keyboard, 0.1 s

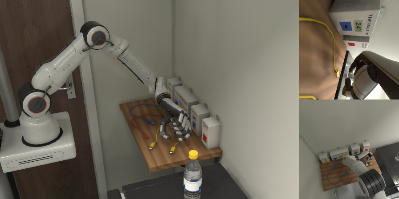R 70 876 1228, -26 58 -77, 95 0 -32, 12, tips 25 43 155, 25 91 157, 9 62 105, -14 57 93, -31 56 85. Base. Camera 936, -2 47 88, 100 4 0

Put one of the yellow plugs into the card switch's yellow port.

> f6 s1 e1
